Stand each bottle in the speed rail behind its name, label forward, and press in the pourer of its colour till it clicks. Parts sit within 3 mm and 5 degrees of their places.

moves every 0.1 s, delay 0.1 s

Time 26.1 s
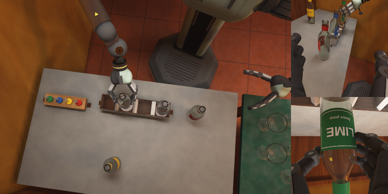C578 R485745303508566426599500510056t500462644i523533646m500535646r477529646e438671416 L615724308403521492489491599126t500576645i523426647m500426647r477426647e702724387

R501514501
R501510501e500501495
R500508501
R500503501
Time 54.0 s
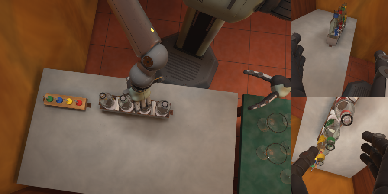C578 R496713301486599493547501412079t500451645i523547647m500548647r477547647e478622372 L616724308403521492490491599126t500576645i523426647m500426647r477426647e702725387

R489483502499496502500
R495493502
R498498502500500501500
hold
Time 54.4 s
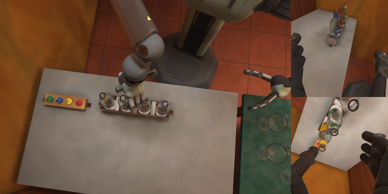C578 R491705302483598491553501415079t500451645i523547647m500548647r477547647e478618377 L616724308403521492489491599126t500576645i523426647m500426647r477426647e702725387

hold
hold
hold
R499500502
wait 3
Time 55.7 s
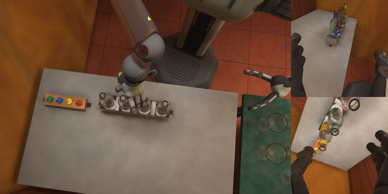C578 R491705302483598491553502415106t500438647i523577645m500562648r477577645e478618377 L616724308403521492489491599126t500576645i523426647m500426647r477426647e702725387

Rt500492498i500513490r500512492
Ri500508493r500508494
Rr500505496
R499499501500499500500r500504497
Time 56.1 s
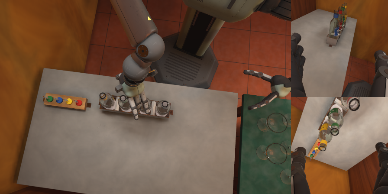C578 R491705302483598491553502415126t500426646i523600631m500574647r477598632e478618377 L616724308403521492489491599126t500576645i523426647m500426647r477426647e702725387

R498499500500498499500
R497499499499496497500
R495499498498493496500
R493499496498490495500e484510505
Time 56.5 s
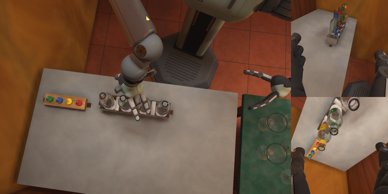C578 R490705301485598491556501417126t500425645i523602629m500574647r477603629e476618377 L616724308403521492489491599126t500576645i523426647m500426647r477426647e702725387

R490498494497488493500e480514506
R487498492495486492500e477515510
R483497492493484492500e475517513
R479495493492483493500e473520516
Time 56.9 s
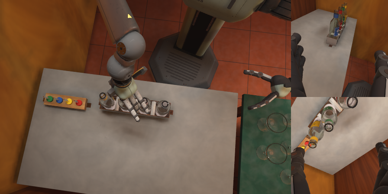C578 R486705298497599484570491429126t500424645i523602629m500574647r477602629e468623381 L616724308403521492489491599126t500576645i523426647m500426647r477426647e702724387

R473495494490482493500e472523518
R468495494487481494500e471525522
R462495495485481496500e472526525
R457495499484482498500e474527527
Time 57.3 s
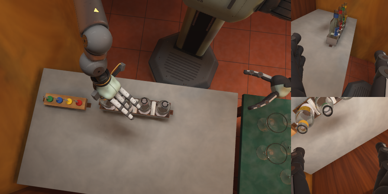C578 R476703294514595471584474453126t500424645i523602629m500574647r477602629e456633390 L616724308403521492489491599126t500576645i523426647m500426647r477426647e702725387

R453496503483484500500e476528529
R448497506482485503500e478528531
R444498510482487505500e481527532
R443499515483489507500e485526532
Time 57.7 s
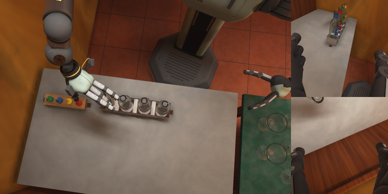C578 R456701293524585453592465484126t500424645i523602629m500574647r477602629e445645403 L615724308403521492489491599126t500576645i523426647m500426647r477426647e702724387

R444500519484491509500e488525532
R445501522485492511500e490524533
R448501524486494511500e493520531
R452503526489496511500e496516527
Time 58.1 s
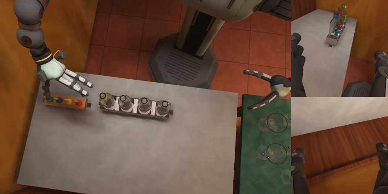C578 R431701300522574437597476506126t500424645i523602629m500574647r477602629e439655417 L615724308403521492489491599126t500576645i523426647m500426647r477426647e702724387

R458502525491497511500e497516525
R465502523493498510500
R471502520494499508500
R480501515496499507500
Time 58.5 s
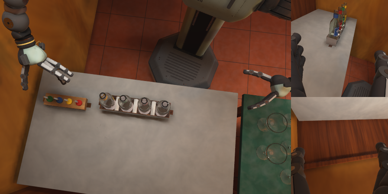C578 R411703311515567428599492513126t500424645i523602629m500574647r477602629e438662429 L615724308403521492489491599126t500576645i523426647m500426647r477426647e702724387

R488500511498500504500
R495499505499500502500
hold
hold
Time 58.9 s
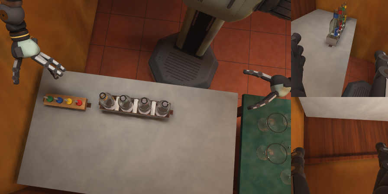C578 R404703315511565425599500515126t500424645i523602629m500574647r477602629e438664433 L615724308403521492489491599126t500576645i523426647m500426647r477426647e702724387

hold
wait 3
R502498500
hold
R502498501
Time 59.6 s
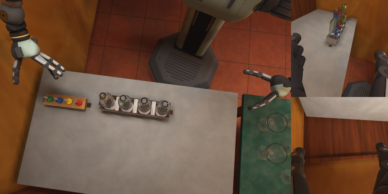C578 R404703315511565425599500515126t500424645i523602629m500574647r477602629e438664433 L615724308403521492489491599126t500576645i523426647m500426647r477426647e702724387

hold
hold
R497512501t500501500m500498500
R492526502t500505500m500495500
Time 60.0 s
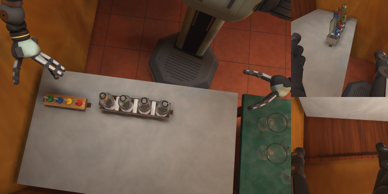C578 R405703315511565425599500515126t500424645i523602629m500574647r477602629e438664433 L615724308403521492489491599126t500576645i523426647m500426647r477426647e702724387

R488539503t500508500m500492500
R486544502499499500500t500510500m500490500
R486547503t500510499m500490499
R486545503t500509499m500490499
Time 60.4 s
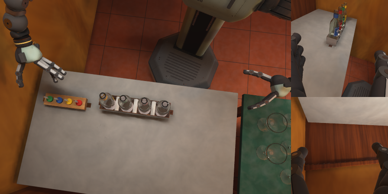C578 R400719315512565425599500515116t500432645i523602629m500566647r477602629e438668432 L615724308403521491489491599126t500576645i523426647m500426647r477426647e702724387

R486546503t500508500m500490500
R486546503500499501500t500506500m500489500
R486545503t500506500m500489500
R486546503t500507500m500488500
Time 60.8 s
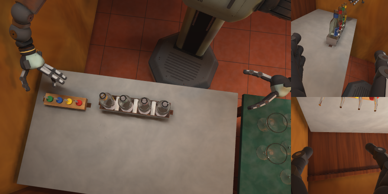C578 R393739316513565425599500517095t500441645i523602629m500554647r477602629e437674426 L615724308403521491489491599126t500576645i523426647m500426647r477426647e702724387

R486547503499500500500t500508500m500489500
R486544503t500508500m500488500
R489536502t500509500m500488500
R492526502500500501500t500509500m500489500
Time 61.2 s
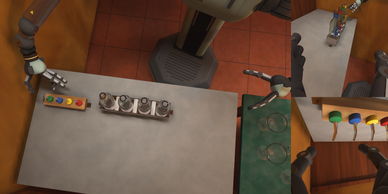C578 R387760317514564424598500518074t500448645i523602629m500540647r477602629e438684416 L615724308403521491489491599126t500576645i523426647m500426647r477426647e702724387

R496514502t500509500m500495500
Rt500509500m500496500
Rt500509500
R501498501500500500500t500510500
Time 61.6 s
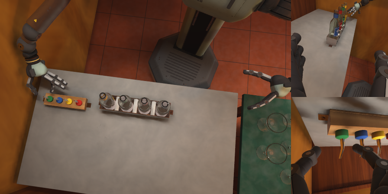C578 R384768318514564424598500518055t500459645i523602629m500531647r477602629e440690411 L615724308403521492489491599126t500576645i523426647m500426647r477426647e702724387

Rt500502499m500495499
Rt500512498i500498502m500481495r500498502
R501499499t500502500i500501500m500498500r500500499
R504503495t500505500
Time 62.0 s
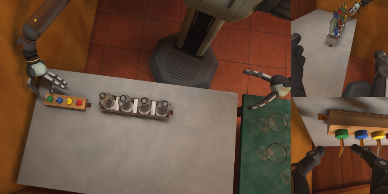C578 R384768318514564425598500518043t500465645i523602629m500525646r477602630e440690411 L615724308403521492489491599126t500576645i523426647m500426647r477426647e702724387

R506509490t500503500
R507512488t500503500
R506512489r500502498
R504511491
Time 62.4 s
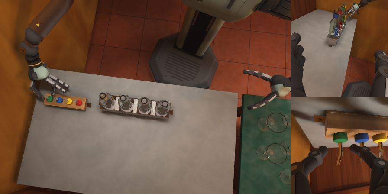C578 R386772314514564425598500518039t500470645i523603629m500527646r477599633e441693407 L615724308403521491489491599126t500576645i523426647m500426647r477426647e702724387

R503510494r500502498
R502505497
Rr500505496
hold
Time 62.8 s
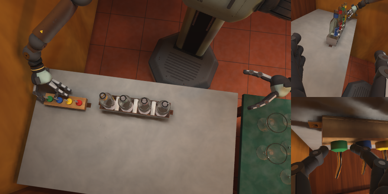C578 R387776310514564425598500518039t500471645i523603629m500527647r477597634e443697402 L615724308403521492489491599126t500576645i523426647m500426647r477426647e702724387

Rt500501500m500498500
Rt500505500m500495500
Rr500502498
Rm500495500
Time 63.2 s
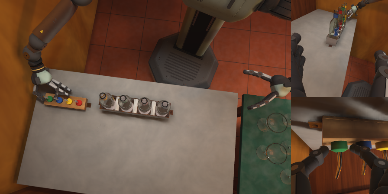C578 R387776311514564425598500518036t500472645i523603629m500526647r477601630e443697402 L615724308403521492489491599126t500576645i523426647m500426647r477426647e702724387

Rt500504500m500495500
Rt500504500m500495500
Rt500499500m500499500
Rt500510497i500497502m500484494r500501499
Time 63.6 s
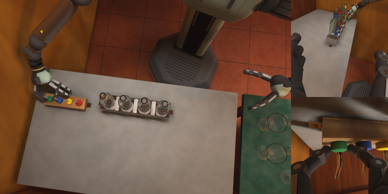C578 R387776311514564425598500518028t500476645i523603629m500521647r477600631e443697402 L615724308403521491489491599126t500576645i523426647m500426647r477426647e702724387

Rt500521491i500495505m500468484r500498502
Rt500530486i500494505m500459475r500495504
R501497501i500494505r500493505
R501486501i500494505m500460476r500493505
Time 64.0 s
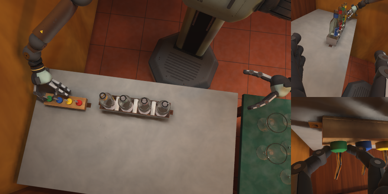C578 R387776311514564425598500518023t500477644i523599632m500518646r477598633e443697402 L615724308403521492489491599126t500576645i523426647m500426647r477426647e702724387

R501472501i500494505r500493505
R504457501i500493505r500493504
R508449500i500494504r500493504
R514447499e493466526
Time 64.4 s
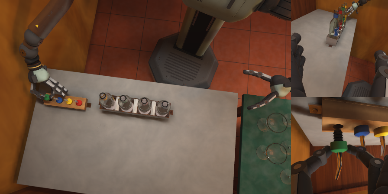C578 R388762311513564424598500518023t500478644i523591639m500519646r477588640e439685412 L615724308403521492489491599126t500576645i523426647m500426647r477426647e702724387

R521450499i500496502r500494503e496470527
R527453498i500496502r500494503e496476526
R532456497i500495503r500494503
R537460497i500495503r500495502
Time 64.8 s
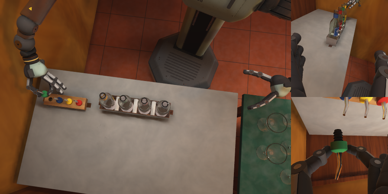C578 R396744310513564424598501517023t500478644i523586641m500519646r477582643e437676421 L615724308403521492490491599126t500576645i523426647m500426647r477426647e702724387

R540463497
R543468497
R546472496
R548476496
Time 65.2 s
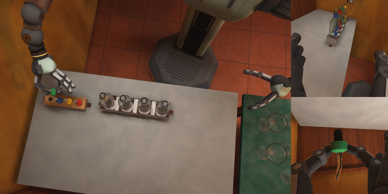C578 R413728308513564424598501517023t500478644i523582644m500519646r477577645e437671432 L615724308403521492490491599126t500576645i523426647m500426647r477426647e702724387

R550479496500499499500
R551484497
R553487496500499500500
R553490496e500496499
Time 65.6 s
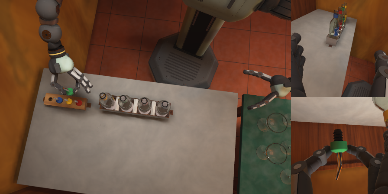C578 R434719307514564425598500518023t500478644i523582644m500519646r477577645e438670436 L615724308403521492489491599126t500576645i523426647m500426647r477426647e702724387

R553494496e500493494
R553497496
R554500495
R554504495500499499500
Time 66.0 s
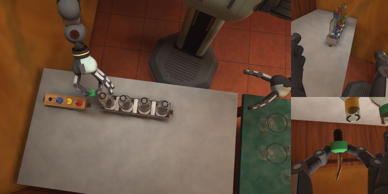C578 R458716305514564425598500518023t500478644i523582644m500519646r477577645e438668434 L615724308403521492489491599126t500576645i523426647m500426647r477426647e702724387

R552504495
R543504497499499500500
R535505498
R519502499
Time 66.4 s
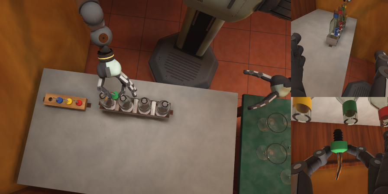C578 R480718303515564425598500519023t500478644i523582644m500519646r477577645e437668425 L615724308403521492489491599126t500576645i523426647m500426647r477426647e702724387

R505500500
hold
R500499502
R500500502
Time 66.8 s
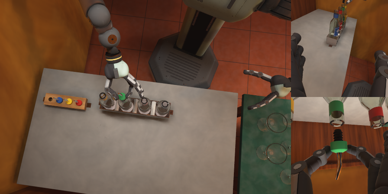C578 R485719302515564424598500519023t500478644i523582644m500519646r477577645e437667422 L615724308403521492489491599126t500576645i523426647m500426647r477426647e702724387

R500504502501500499500
R499510503
R499514503
R499515502
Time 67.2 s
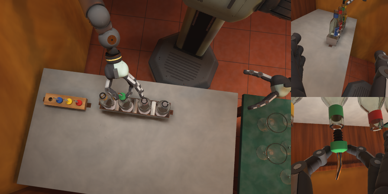C578 R485721303516564425598499519023t500478644i523582644m500519646r477577645e437668423 L615724308403521492489491599126t500576645i523426647m500426647r477426647e702724387

R500514501
R500512501e500501498
R500510501
R500508501
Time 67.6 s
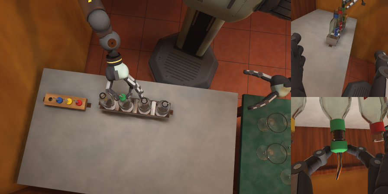C578 R484728303516564425598499519023t500478644i523582644m500519646r477577645e437670423 L615724308403521491489491599126t500576645i523426647m500426647r477426647e702725387

R500511502
R500514501
R500517501
R500520502
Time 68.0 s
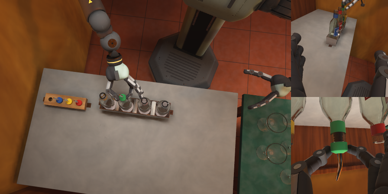C578 R484728303515563424598499519023t500479643i523582644m500519645r477577645e437671423 L616724309403521492490492599126t500576645i523426647m500426647r477426647e702724387

R499520502
hold
hold
R500512502
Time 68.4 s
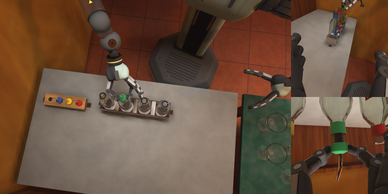C578 R484729303515562423598500519022t500479643i523582644m500519645r477577645e437671423 L616724309403521491490492599126t500576645i523426647m500426647r477426647e702724387

R500506502t500521492m500467484
R500503501t500507498m500488496
R500501502t500499500m500499500
R500500502m500499500
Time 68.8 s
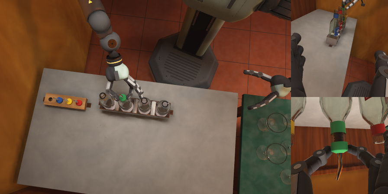C578 R484728303516564425598499519024t500478643i523582644m500520646r477577645e437671423 L615724308403521491489491599126t500576645i523426647m500426647r477426647e702725387

Rt500499500m500499500
Rm500500499
R500499503t500498500m500502500
R497491512t500493500i500507496m500507500r500508496
R492483520t500490501i500512493m500509501r500517491
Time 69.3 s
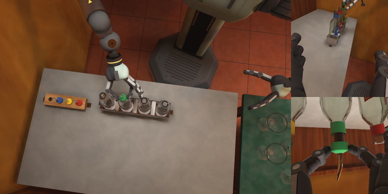C578 R484728303515564425598499519028t500476644i523582644m500522646r477577645e437671423 L615724308403521492489491599126t500576645i523426647m500426647r477426647e702725387

R476483523t500493501i500515490m500507501r500515492
R460488520500499500500t500497501i500513490m500503500r500513491
R450496513i500509493r500511492
R447504506501499500500i500507494r500509493
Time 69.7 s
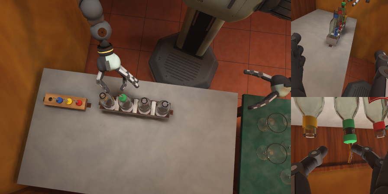C578 R474722312516564425598499520043t500469644i523594636m500530647r477593637e438671437 L616724308403521492490491599126t500576645i523426647m500426647r477426647e702725387

R446508504
R447511504500499501500r500502498
R448513504i500504496r500502498
R448517504500499500500
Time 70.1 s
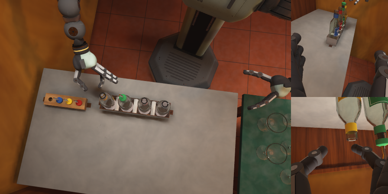C578 R450725313517565426598499521043t500469645i523599633m500529646r477600632e439673442 L615724308403521491489491599126t500576645i523426647m500426647r477426647e702725387

R451520503500499500500r500504496e498499493
R453523502500499501500i500502498
R453525502
R456530503500499500500r500502498
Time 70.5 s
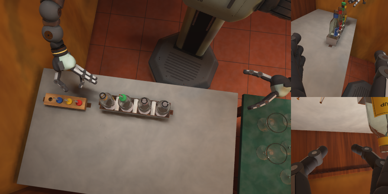C578 R428734314518565426597499523043t500469645i523598633m500529646r477600631e438673439 L615724308403521491489491599126t500576645i523426647m500426647r477426647e702724387

R458534503i500502498
R461537502499500501500
R465540502
R470542502
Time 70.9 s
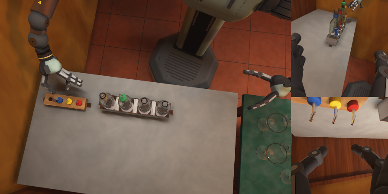C578 R409749315520565426597499525043t500469645i523596635m500529646r477600632e437677429 L615724308403521491489491599126t500576645i523426647m500426647r477426647e702724387

R478538501
R485530501
R493516501
hold
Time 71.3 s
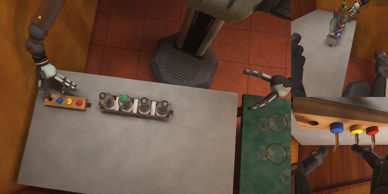C578 R398767315519564426597500525043t500469645i523595635m500529646r477599632e438686418 L615724308403522491489491599126t500576645i523426647m500426647r477426647e702724387

hold
hold
R501499500499500500500
hold
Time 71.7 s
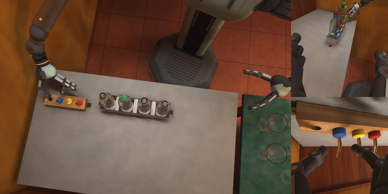C578 R398767315519564426597500525043t500469645i523595635m500529646r477599632e438686418 L615724308403521492489491599126t500576645i523426647m500426647r477426647e702724387

R502504497i500507494
R504512491t500506499i500506495m500491498r500502498
R505518487t500501500i500507494m500499500r500503497
R504519487t500505499i500504496m500494499
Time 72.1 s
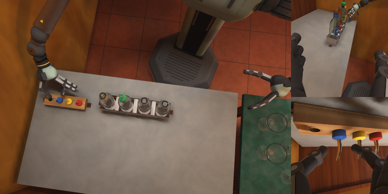C578 R398770313519564425597500525041t500469645i523598633m500528646r477599632e439688415 L615724308403521491489491599126t500576645i523426647m500426647r477426647e702724387

R503513492t500500501i500503497m500503501r500503498
R502505497i500503497m500502501
Rr500504496
Rt500499500
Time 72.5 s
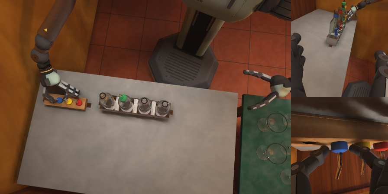C578 R399776309519564425597500525037t500472645i523599632m500526646r477600632e440692410 L615724308403521492489491599126t500576645i523426647m500426647r477426647e702724387

Rt500504500i500503497m500497500r500502498
Rt500506500m500495500
hold
Rt500505500m500495500
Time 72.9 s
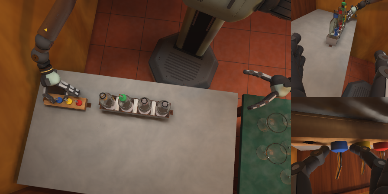C578 R400776309519564425597500525034t500473645i523600632m500525646r477603629e440692410 L615724308403521492489491599126t500576645i523426647m500426647r477426647e702724387

Rt500506500i500503497m500495500
Rt500503500m500495500
Rt500511496i500502498m500484494r500497502
Rt500521491i500499500m500468485r500494505
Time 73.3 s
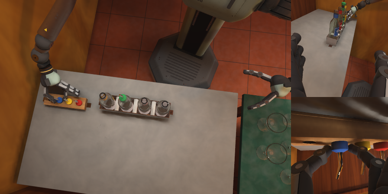C578 R400776309519564425597500525027t500478646i523599632m500522647r477603629e440692410 L615724308403521492489491599126t500576645i523426647m500426647r477426647e702724387

Rt500530484i500496503m500458474r500494505
Rt500529485i500495504m500459475r500494505
R501492501t500529485i500496503m500458475r500494505
R501480501t500528486i500497502r500493505
